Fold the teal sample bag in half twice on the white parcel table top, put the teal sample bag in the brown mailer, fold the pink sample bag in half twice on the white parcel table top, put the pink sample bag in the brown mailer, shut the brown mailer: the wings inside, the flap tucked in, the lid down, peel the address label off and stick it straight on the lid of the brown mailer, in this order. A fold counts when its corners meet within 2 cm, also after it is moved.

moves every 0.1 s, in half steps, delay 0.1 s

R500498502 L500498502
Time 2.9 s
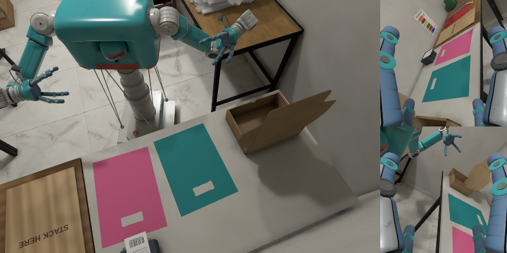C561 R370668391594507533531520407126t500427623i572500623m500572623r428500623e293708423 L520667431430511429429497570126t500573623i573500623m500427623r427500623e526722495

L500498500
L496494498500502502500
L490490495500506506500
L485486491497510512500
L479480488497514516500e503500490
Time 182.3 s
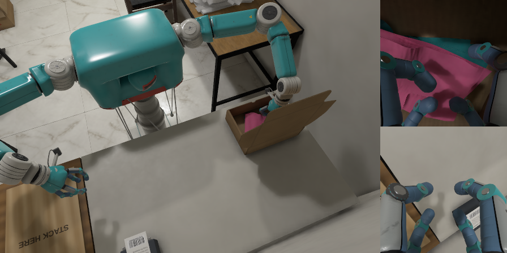C561 R400695302545589502566468432040t500473623i527500624m500527623r473500623e318648345 L589730386494599487535515593053t500547622i520500591m500481591r481500591e574653459

L499470508
L495464514
L493468513
L495476510
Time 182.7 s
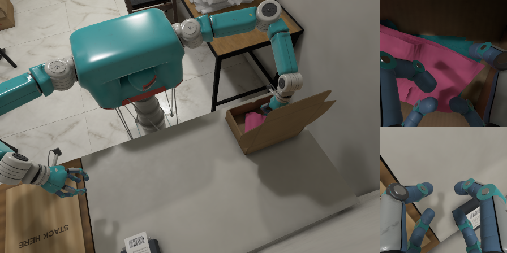C561 R400695302545589502566468432040t500473623i527500624m500527623r473500623e318648345 L589725388495599487535515592054t500548622i520500591m500481591r481500591e574651461

L498486506
hold
hold
L500486502
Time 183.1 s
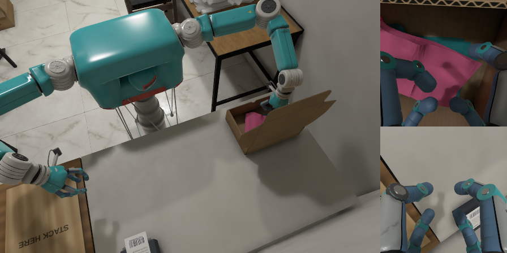C561 R400695302545589502566468432040t500473623i527500624m500527623r473500623e318648345 L588722389495599487535515592054t500548622i520500591m500481591r481500591e573649463

L498474502
L494458504502500502500
L490444505502500504500
L475442510499502512500
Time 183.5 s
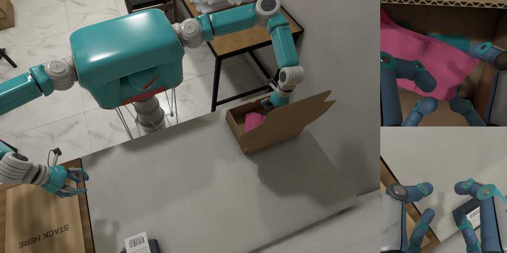C561 R400695302545589502566468432040t500473623i527500624m500527623r473500623e318648345 L588717389494599487535514592054t500548622i520500591m500481591r481500591e573648464

L459446517498504522500
L444450526497506532500
L436456529495508538500
L444468526495506534500
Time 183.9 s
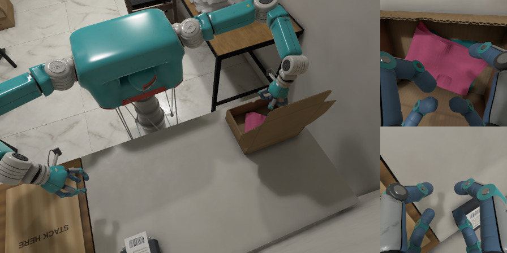C561 R400695302545589502566468432040t500473623i527500624m500527623r473500623e318648345 L579706393478597486535521591054t500548622i520500591m500481591r481500591e572645469

L461476517498504524500
L481486509499502512500
hold
hold
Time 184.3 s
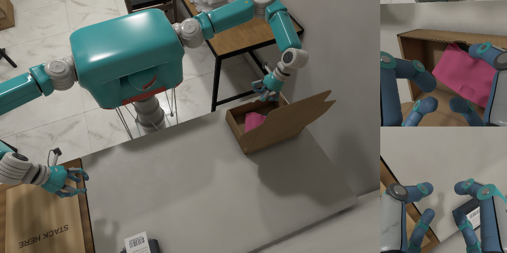C561 R400695302545589502566468432040t500473623i527500624m500527623r473500623e318648345 L570701396461591485534530589054t500548622i520500591m500481591r481500591e570644473

hold
Lt500501501i500500503m500499504r499500504
Lt500507502i508500518m500492518r492500518
Lt500516502i528500531m500472531r471500531
Lt500520501i542500528m500458528r457500528
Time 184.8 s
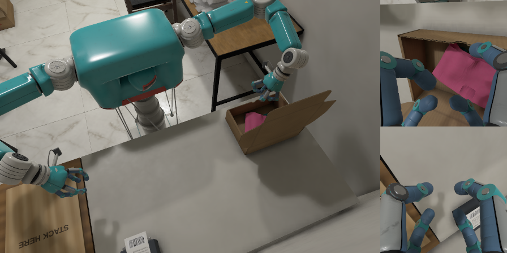C561 R400695302545589502566468432040t500473623i527500624m500527623r473500623e318648345 L570701397461591485534530589058t500550623i521500597m500479597r479500597e570644473

Lt500516499i544500513m500456513r456500513
Lt500509499m500471502r472500502
Lt500504499i514500498r486500498
Li505500499m500495499
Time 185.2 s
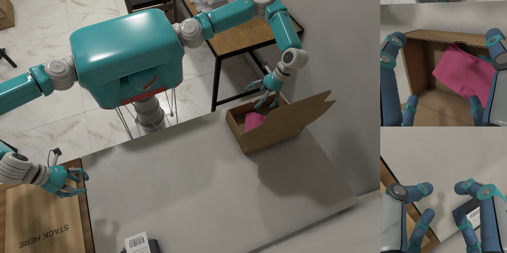C561 R400695302545589502566468432040t500473623i527500624m500527623r473500623e318648345 L570701397461591485534530589125t500571623i568500624m500432624r432500624e570644473

Lt500501500
hold
R502498502t500505500i494500500m500491500r505500500 L498498502t500489500i491500500m500508500r509500500
R504498502500498500500m500490500 L496500502t500487500i488500500m500512500r512500500
R506498502t500505500i494500500m500494500r505500500 L492500503i489500500m500511500r512500500
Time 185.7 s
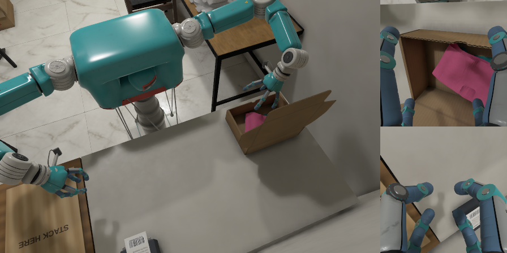C561 R400695302545589502566468432034t500476623i525500624m500524624r475500623e318648345 L569701397461591485534530589121t500567624i568500624m500432624r433500624e570644473

R510498505498496500500t500505500i494500500m500495500r505500500 L490502505t500493499i489500499m500510499r511500499
R513498507t500505500i495500500r505500500 L490502505t500494500i489500500m500510500r511500500
R513498507498496500500t500503499i495500498m500495498r505500498 L488502505t500494500i488500500m500511500r512500500
R511498507498496500500t500509496i486500493m500486493r513500494 L488502505t500494500i488500500m500512500r513500500
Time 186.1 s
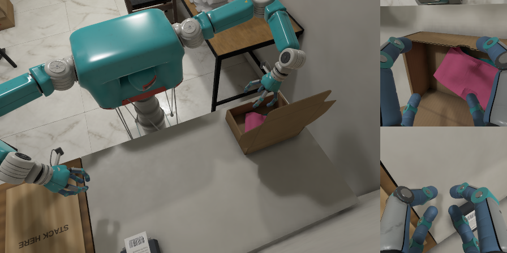C561 R402695303545589502568467434023t500481623i519500624m500518624r480500623e319648344 L567702397461591485534530589100t500557623i555500623m500444623r445500623e570644474

R511498507498496500500t500501500i499500500m500500499r502500500 L488502505t500493500i488500500m500511500r512500500
R513498507498496500500m500504502 L488502505t500493500i488500500m500511500r512500500
R514500505498496500500 L490502505t500492500i488500500m500512500r512500500
R512500505498496500500 L490502505t500492500i488500500m500512500r512500500
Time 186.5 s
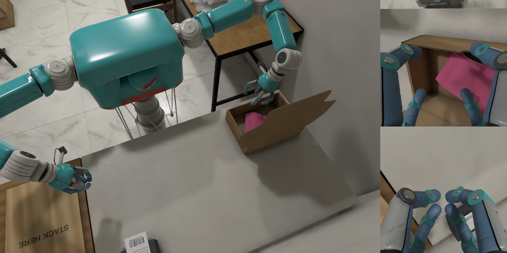C561 R405695304545589503570466437016t500485622i514500622m500513621r486500622e320648343 L565703398461591485534530589078t500549623i541500623m500457623r459500623e570643475

R511498507498496500500 L487502507t500491500i488500500m500512500r512500500
R511498507498496502500 L487500507t500488500i495500500m500511500r505500500
R511498507500496502500 L488500505t500488500i494500500m500506500r505500500
R511498507500496500500 L490502503t500488500m500504500r503500500
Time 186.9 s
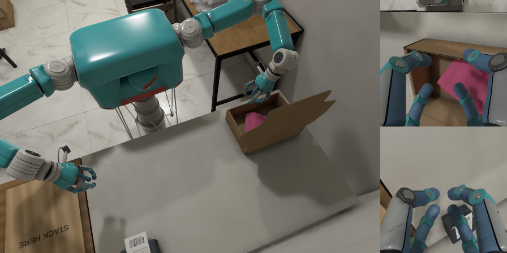C561 R408695305544590503572466440020t500483623i516500623m500517623r484500623e322649341 L562704399461591485534530589050t500536623i529500623m500472624r472500623e569643477

R512498505498496500500 L490504505t500497499i492500498m500507498r507500498
R510498505498496500500e506496496 L490504505t500488496i480500492m500520492r520500492
R508498505e504494498 L492506503t500497499i496500499m500504499r503500499
R506498504 L496508502t500490497i491500496m500510496r509500496
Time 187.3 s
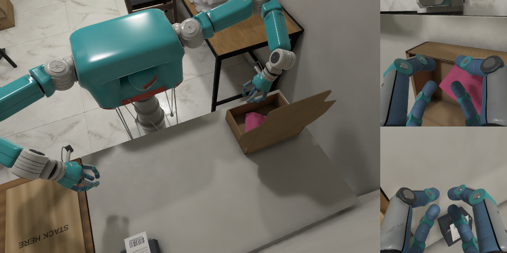C561 R410696306544590504574466442020t500483623i516500623m500517623r484500623e323648340 L560705400461591485534530589032t500527622i519500621m500481621r480500621e569643477

L496510502t500502502i510500504m500490504r490500504
L498512502
L500512502m500490503
L500512502
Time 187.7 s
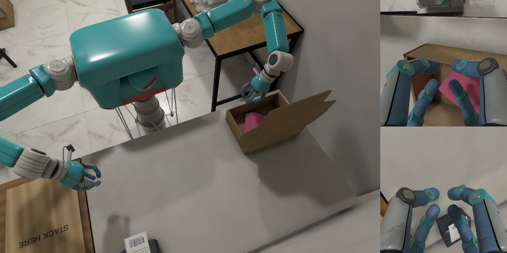C561 R411696306545589504574466442020t500483623i516500623m500517623r484500623e324648340 L559708400461591485534529589030t500523622i520500622m500480622r479500622e569643477

L498514502
L498516502
L500516502
L500516502
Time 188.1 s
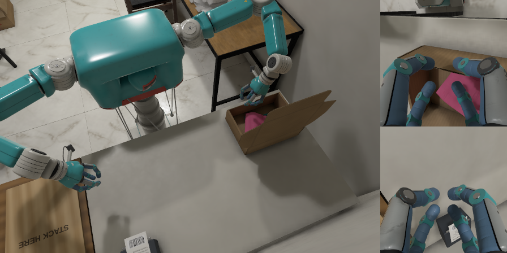C561 R411696307545589504574466442020t500483623i516500623m500517623r484500623e324648340 L559711400461591485534530589036t500525623i524500623m500475623r476500623e569644477

L500516500
L500514500
L500510502
L498506502
